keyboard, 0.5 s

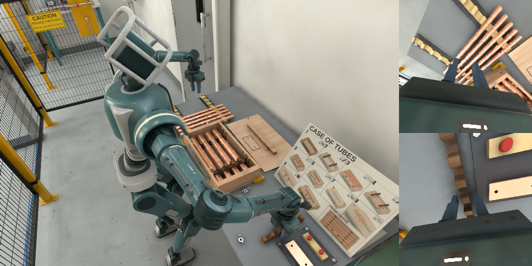R 233 916 457, -1 100 -1, 45 0 -89, 34. L -81 752 1246, 0 100 2, 79 1 -61, 32. Base. Camera 941, -5 66 75, 100 8 0

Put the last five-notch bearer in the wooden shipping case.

R> x25
